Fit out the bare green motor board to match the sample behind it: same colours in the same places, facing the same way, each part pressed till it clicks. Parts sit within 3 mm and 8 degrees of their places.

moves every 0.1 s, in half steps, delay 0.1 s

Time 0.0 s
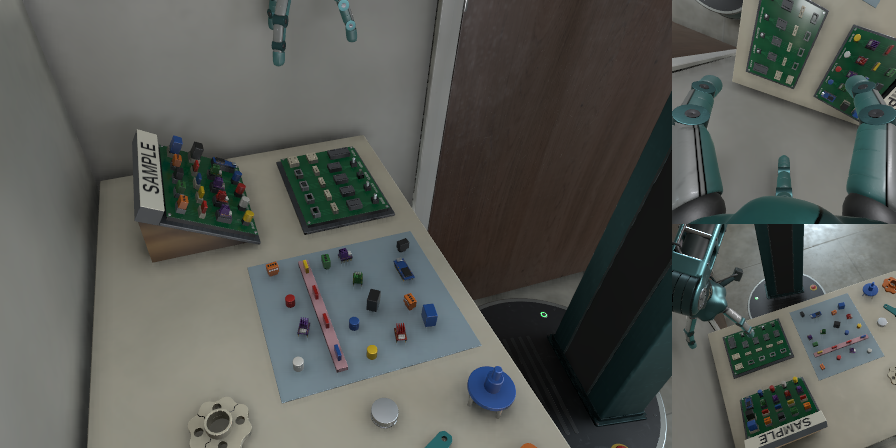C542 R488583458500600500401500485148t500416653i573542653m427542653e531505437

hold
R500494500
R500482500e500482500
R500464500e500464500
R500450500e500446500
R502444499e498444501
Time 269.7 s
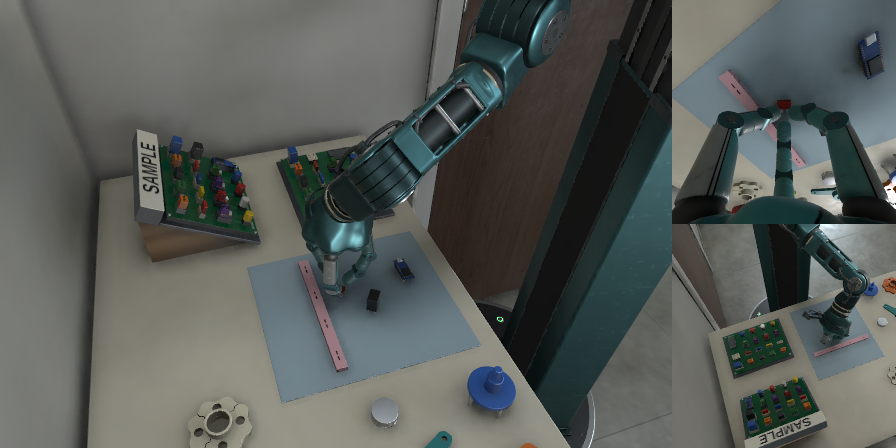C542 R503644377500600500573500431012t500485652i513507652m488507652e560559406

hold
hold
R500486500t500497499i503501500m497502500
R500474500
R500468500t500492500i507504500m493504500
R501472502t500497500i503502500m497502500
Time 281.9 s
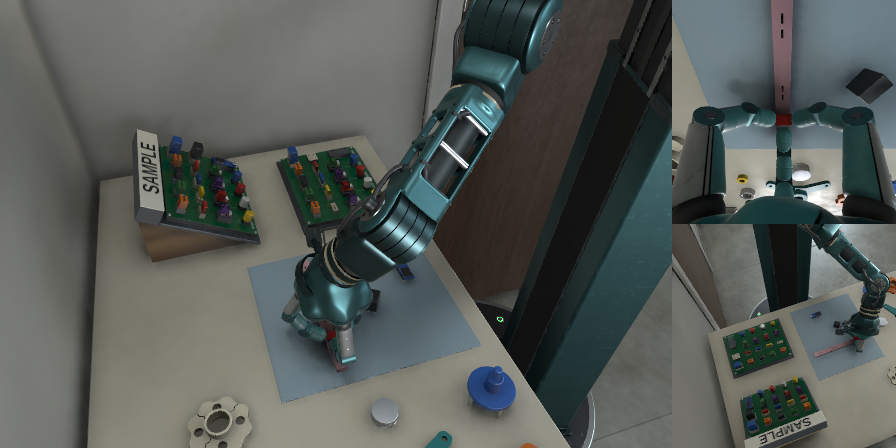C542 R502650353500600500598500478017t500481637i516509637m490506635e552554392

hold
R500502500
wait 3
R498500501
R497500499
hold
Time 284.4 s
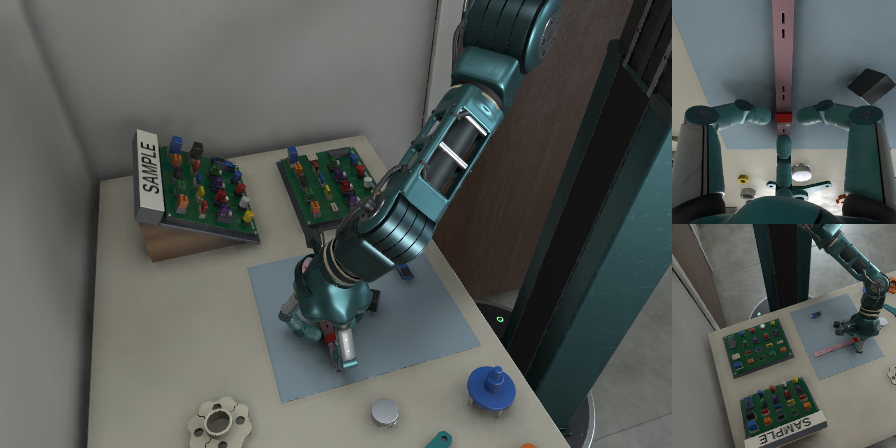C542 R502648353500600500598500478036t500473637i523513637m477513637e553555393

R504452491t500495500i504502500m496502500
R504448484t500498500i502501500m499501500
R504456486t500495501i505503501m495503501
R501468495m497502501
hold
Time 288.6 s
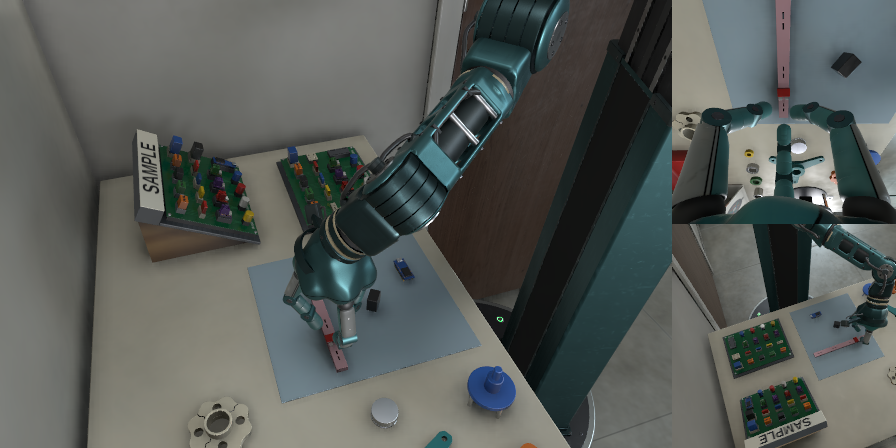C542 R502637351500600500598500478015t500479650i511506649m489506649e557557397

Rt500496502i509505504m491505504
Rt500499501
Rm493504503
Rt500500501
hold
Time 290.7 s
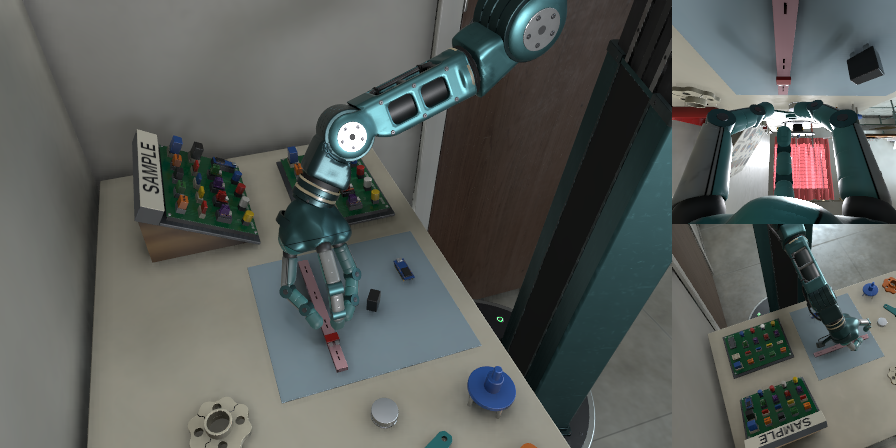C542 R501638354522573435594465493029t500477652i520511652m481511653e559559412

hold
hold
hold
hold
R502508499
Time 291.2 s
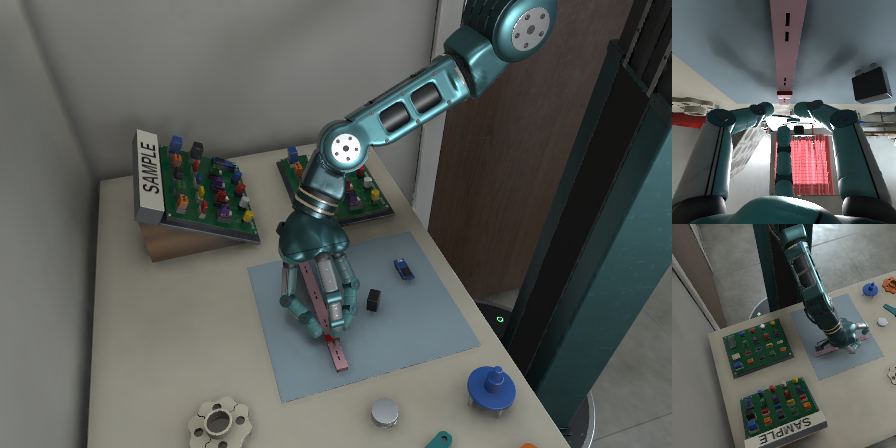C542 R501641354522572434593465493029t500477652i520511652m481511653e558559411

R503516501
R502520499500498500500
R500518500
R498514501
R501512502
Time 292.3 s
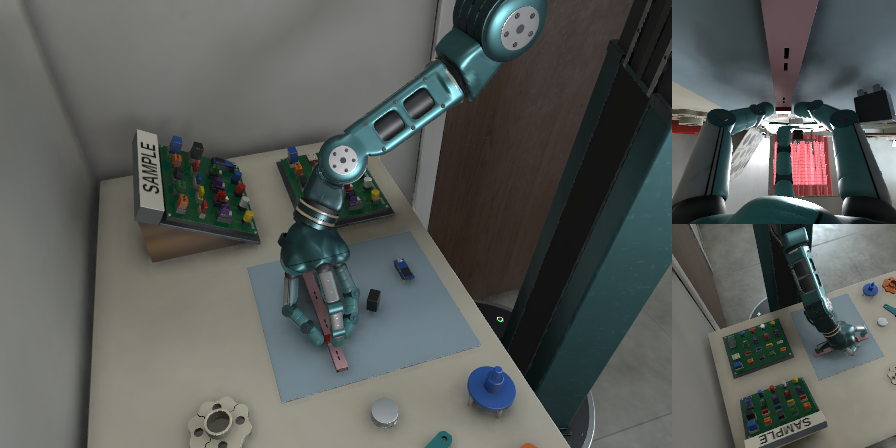C542 R501646354522572434594465494028t500477652i520511652m481511653e554558410

Rt500505500i496497500m505497500
Ri498499500m504498500
Rt500503499i496497498m504498498
Rt500506497i491495495m507496496
Rt500507496i490494494m507496495
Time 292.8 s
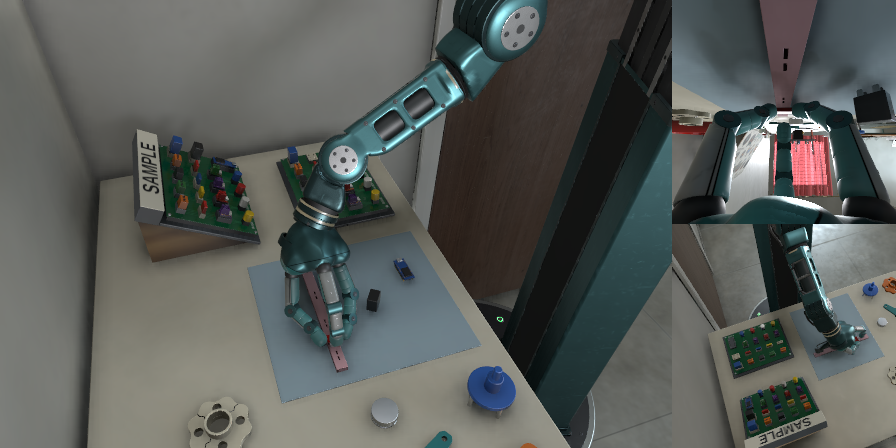C542 R501646354522572434594465494018t500482653i517510653m487507652e554558410

Rt500508496i489494495m506496496
Ri492495496m504498498
Rm502499500
Ri493496497
hold
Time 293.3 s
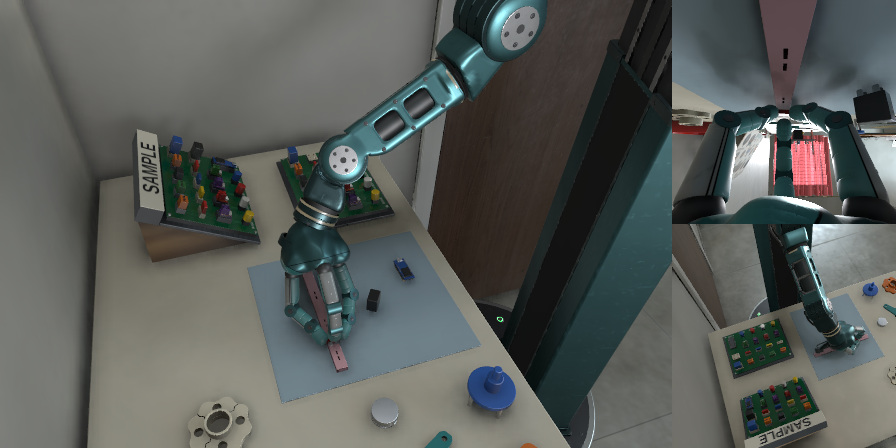C542 R502646355522572434594465494009t500484652i514508651m494503648e554558410

hold
R500498500
R500496500
R500494500
R500490500
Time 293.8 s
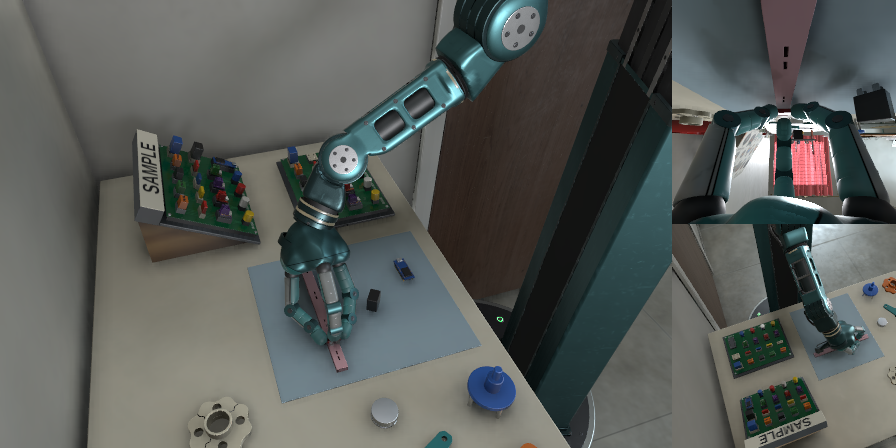C542 R502646355522572434594465494011t500483652i516509652m495503648e554558410

R500486500
R500484500
R500480500
R500476500
R500472500
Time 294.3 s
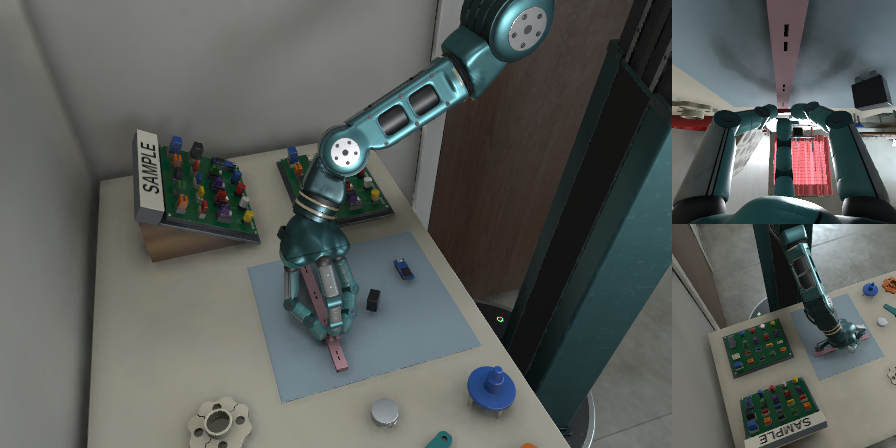C542 R501642355522572434594465494011t500483652i516509652m495503648e558559412

R502472499t500507497i490494495
R500482500
hold
hold
hold
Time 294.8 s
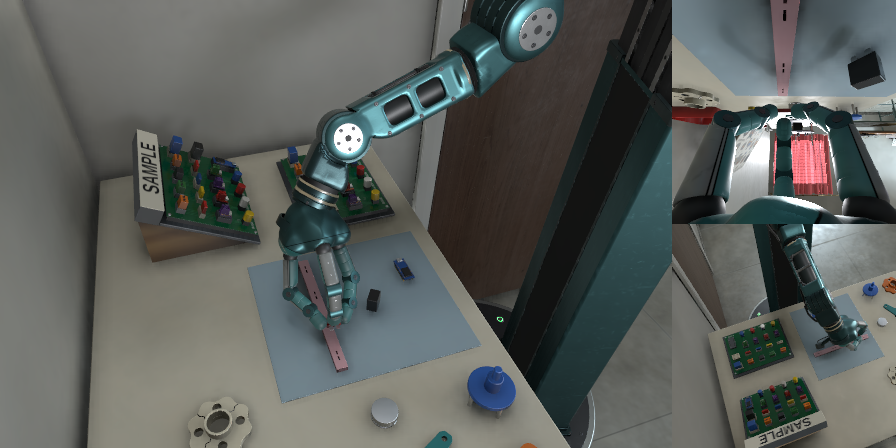C542 R501637355522572434594465494011t500483652i516509652m495503648e560559412

R502500499509510495500
R506500499516520491500
R506498499519528489500
R507498501522530490500
R504498500522532490500
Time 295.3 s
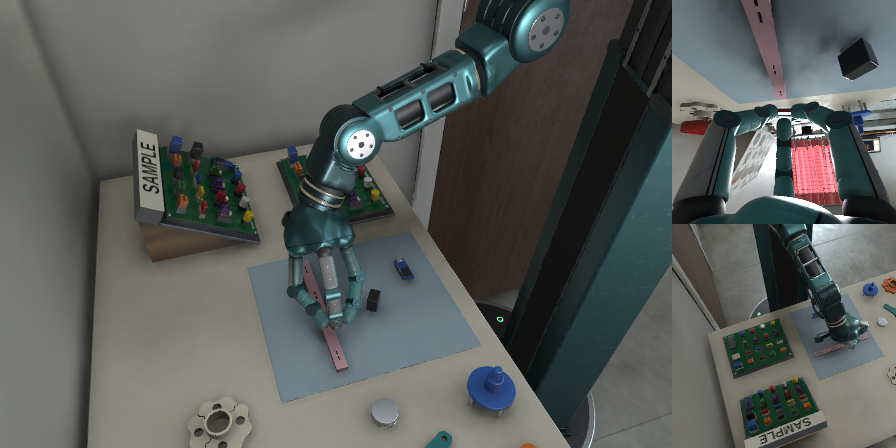C542 R502637355517579440588461473011t500483652i516509652m495503648e562560412

R503498498520532491500
R503500498520532491500
R503498498518534492500
R504498500518534492500
R504498500517534493500
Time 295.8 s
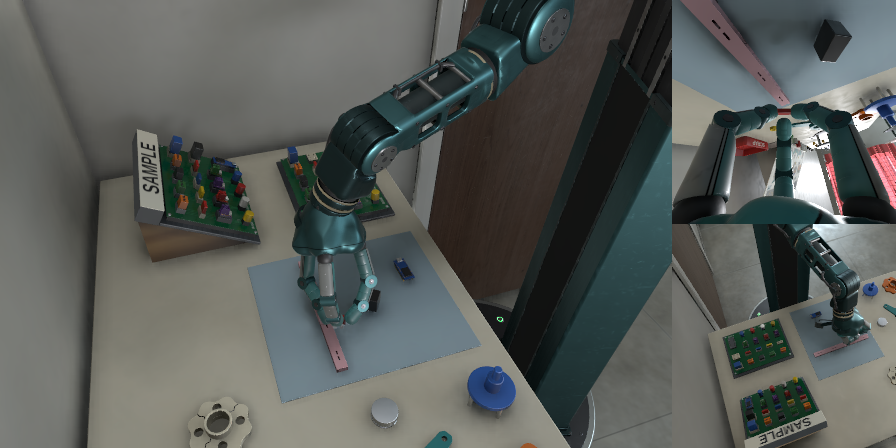C542 R503637355507587451573462443011t500483652i516509652m495503648e563559410

R504500500516536496500
R504500500516536496500
R504500500516536496500
R504500500514536497500
R507500501514536497500
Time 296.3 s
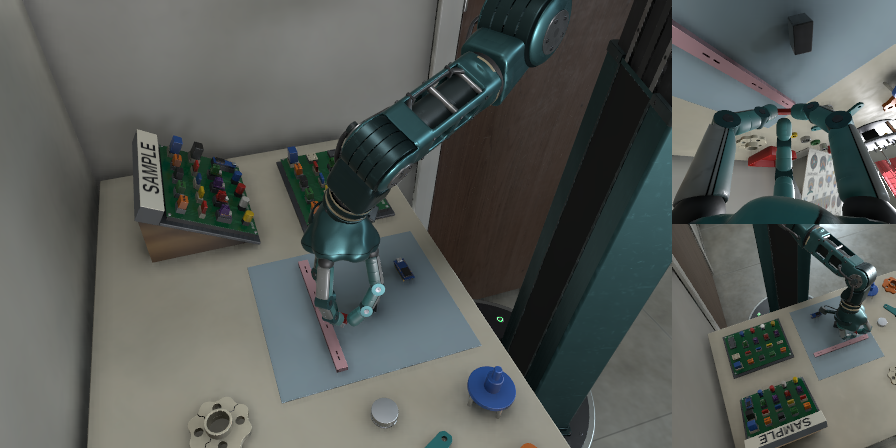C542 R504637355496593463549470418011t500483652i516509652m495503648e560559406

R506498499512536498500
R504498500512536500500
R505502501512536500500
R504500500510538501500
R506502499510538501500
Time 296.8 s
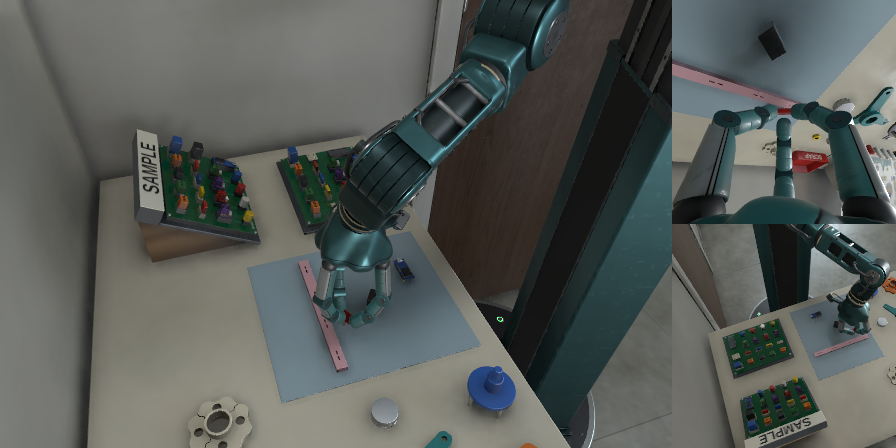C542 R505637356486596476519479404011t500483652i516509652m495503648e557558401

R506502499509538504500
R506504499507538505500
R504508500507538505500
R504516500506534503500
R502530499505526504500
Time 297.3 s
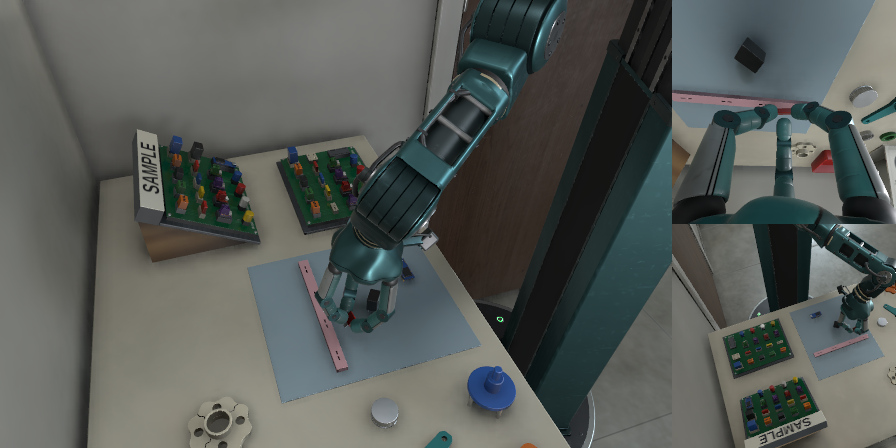C542 R506639356476596489488486402011t500483652i516509652m495503648e554555394

R503540501502516503500
R500528500
R500510500
hold
hold
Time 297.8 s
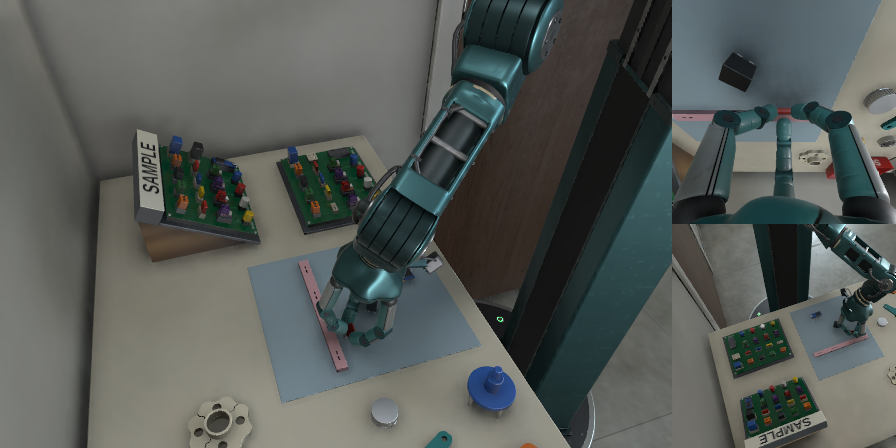C542 R506645356474596492481486403011t500483652i516509652m495503648e552554390

hold
R497506499
R494510497t500505498i492495496m498501501
R492510498i493496497m497502502
R495508499t500504499m496502502
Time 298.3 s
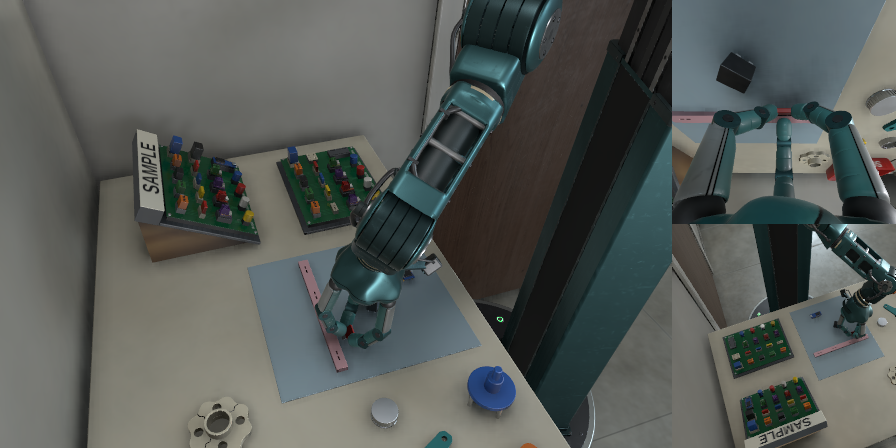C542 R505646356474596492481486403012t500482652i516509652m493504649e550553388

R496504500i494497497
R495500499
R495498499m499501500
R496496498t500504498i495497498
R495494499i496497498
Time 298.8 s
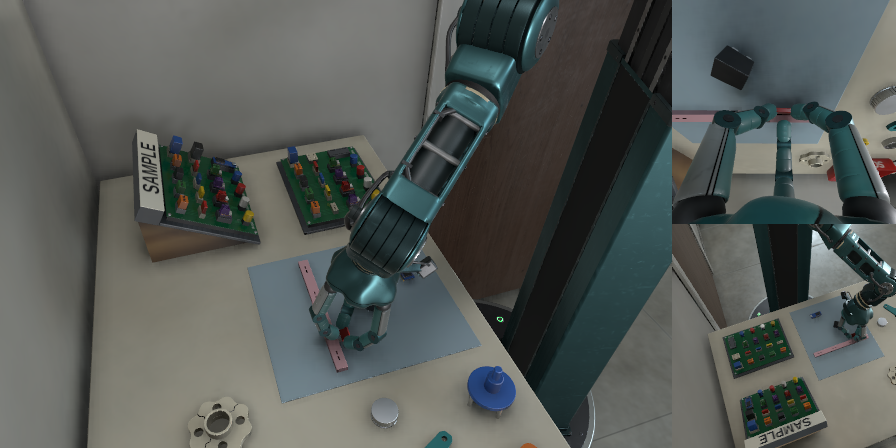C542 R504646356474596492481486403015t500482653i515509652m491505650e549552387

R495494499
R493494499
R492494498m499501501
R492496498
R492498498
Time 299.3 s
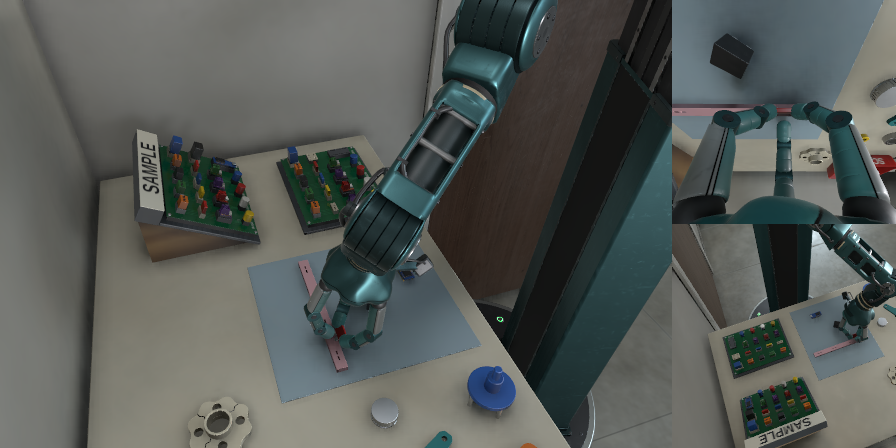C542 R503645355474596492481486403016t500482653i516509652m490506650e548551387

R492500498
R494500497
R494500497
R495500499
hold
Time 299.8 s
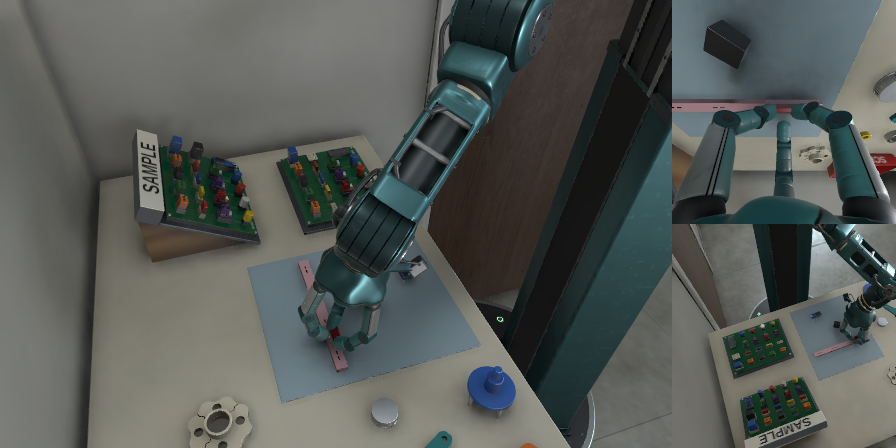C542 R501645354474596492481486403016t500482653i516509652m490506651e546550385

hold
R505498501
R511496503
R515494505
R512490505
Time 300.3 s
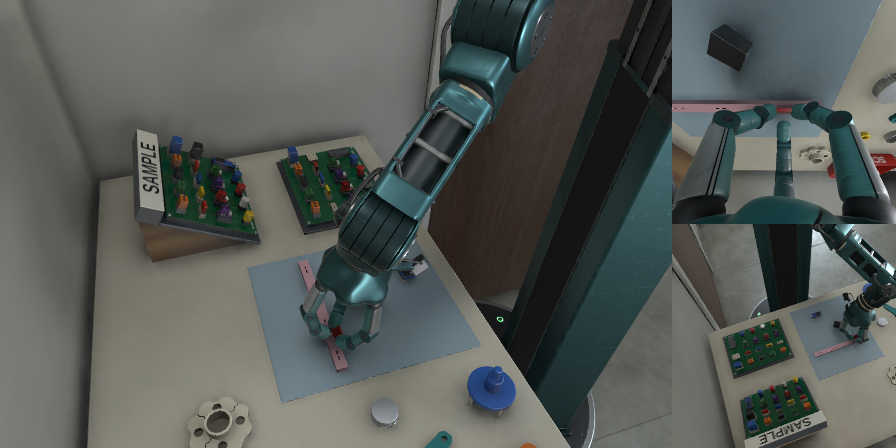C542 R502644355474596492481486403016t500482653i516509652m490506651e548552387

R509482504
R505474501
R503478501
R500488500i496497499
hold
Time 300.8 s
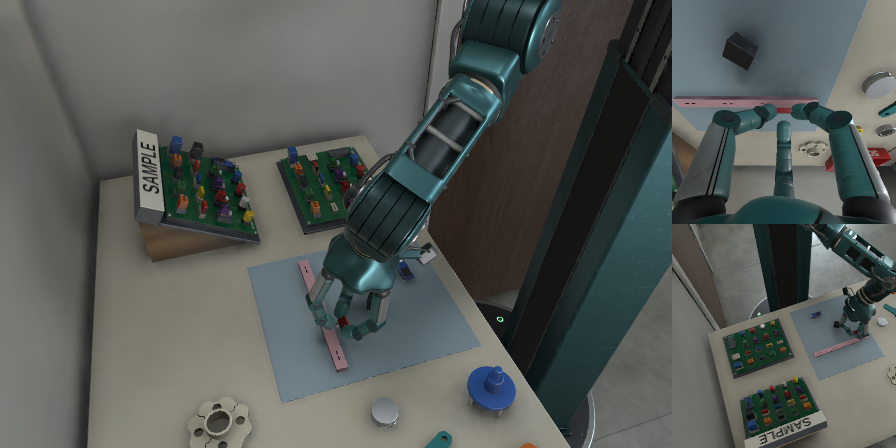C542 R504640355474596492481486403016t500482653i516509652m490506651e551554391

hold
Ri496496498
hold
hold
R506516503
R512530505
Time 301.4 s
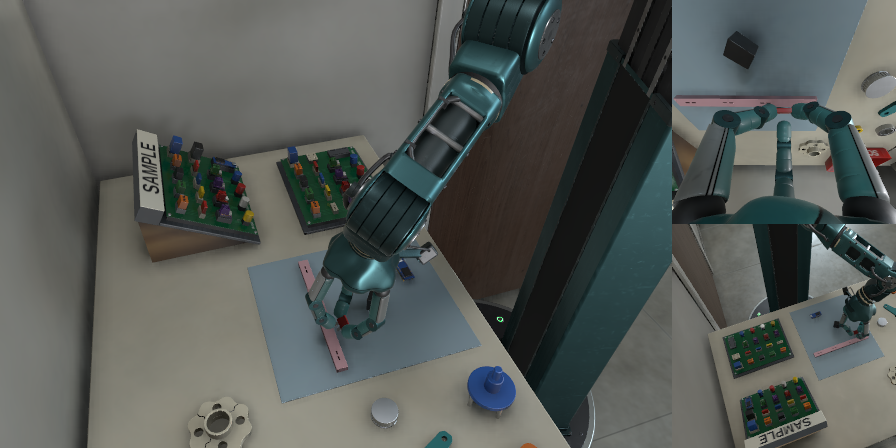C542 R504640355474596492481486403016t500482652i516509653m490506651e551554391

R511534503
R504526500i496496497
R502518499i496496497
R500512500i496496498
R497506499i496496498
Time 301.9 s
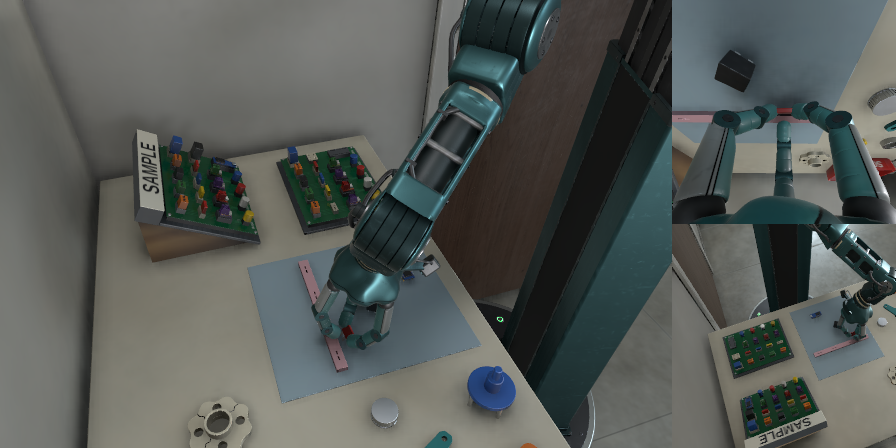C542 R505647356474596492481486403016t500482652i516509652m489506651e550552388

R495502499
R495500499i495496498
R495500499i495496498
R495498499i495496498
R497496499i495496498
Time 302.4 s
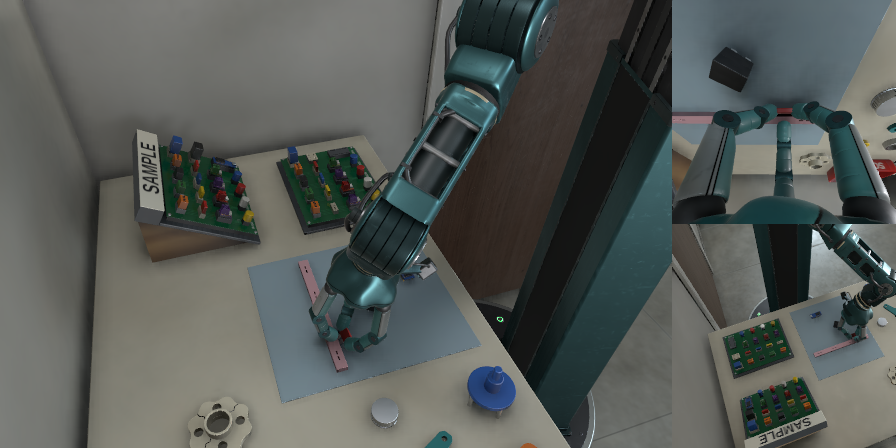C542 R504647356474596492481486403016t500482652i516509653m489506651e548551386

R497494499i495496498
R497494499i496496498
R495496499i497497498
R495496499t500503499i497497498
Ri498497498
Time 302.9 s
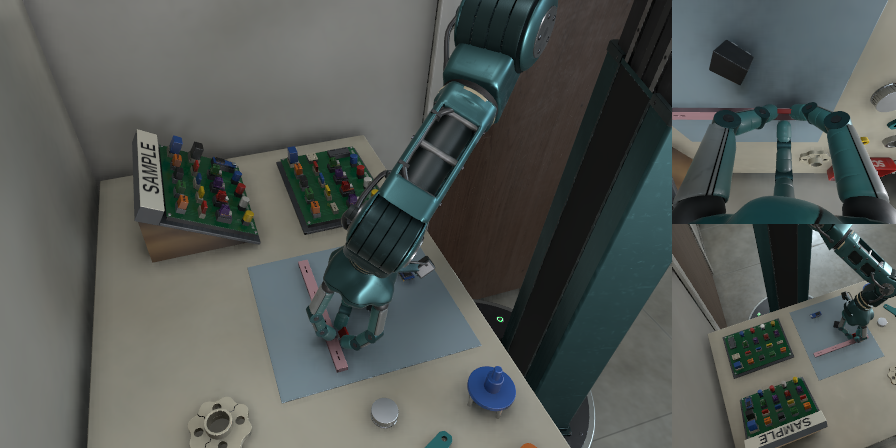C542 R503646355474596492481486403014t500483652i514508652m489506651e548551386

Ri498497498
Ri497497498
Ri497496499
Ri497496499
Ri497496498
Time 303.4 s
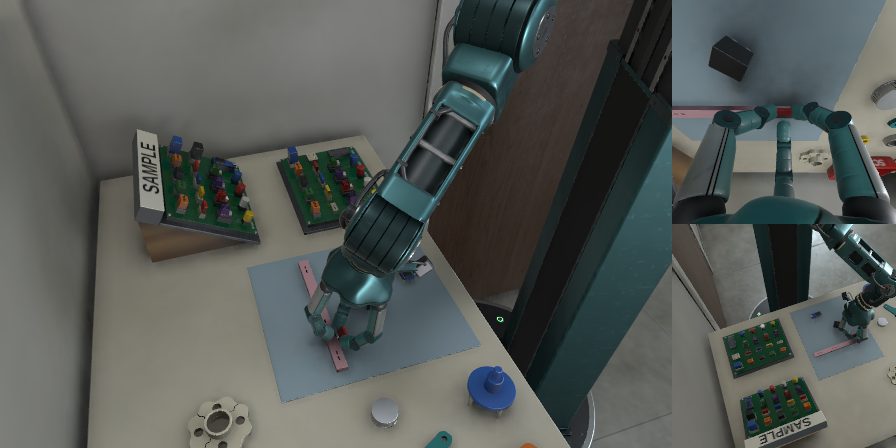C542 R503646355474596492481486403015t500483652i516509652m489506651e548551387

Ri496496498
R497500499i496496498
R495498499i496495498
R492498498i495495497
R492498498i495495497
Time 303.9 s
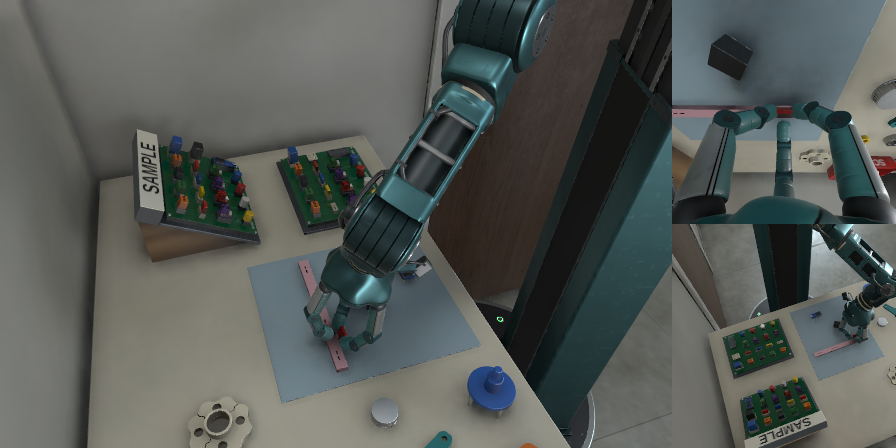C542 R502646355474596492481486403016t500482652i516509653m489506651e547551386

R492500498i495495497
R495500499i496495498
R495500499i496496498
R495502499i496496498
Ri496495498
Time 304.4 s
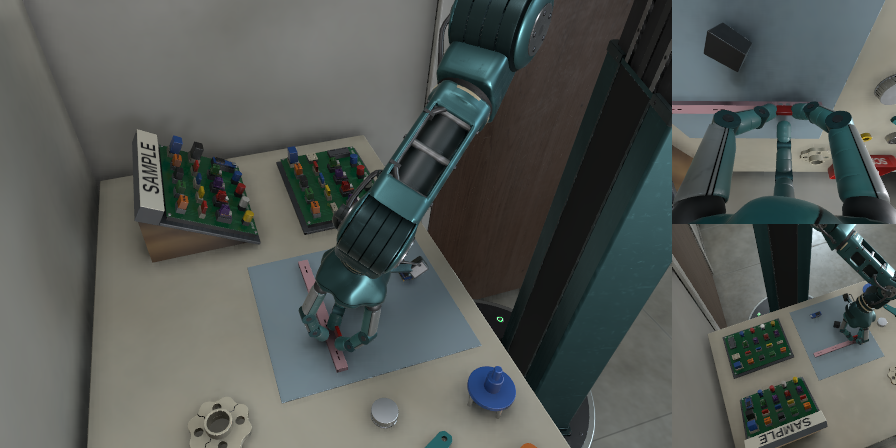C542 R501646355474596492481487403016t500482653i516509653m489506651e546550385

Ri496495498
Ri496495498
Ri496495498
Ri496495498
Ri496495498
Ri496495498
R499502498i496495498
R503500501i496495498
R505498501i496495498
R508496502i496495498
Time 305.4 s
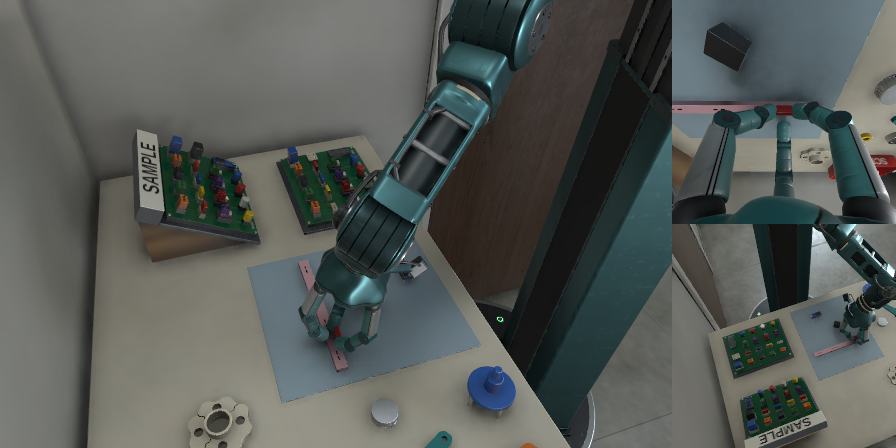C542 R501646355474596492481486403016t500482653i516509653m489506651e547551386

R509492504i496495498
R509488504i496495498
R508484502i496495498
R505480501i496495498
R503482501i496495498
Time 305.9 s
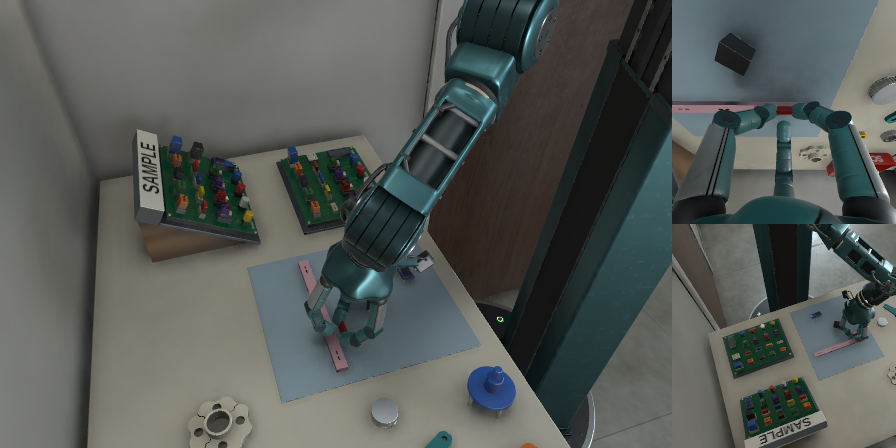C542 R503643355474596492481486403016t500482653i516509653m489506651e550553389

R501488502i496495498
Ri496495497
Ri496495497
R500500500i496495498
Ri496495498
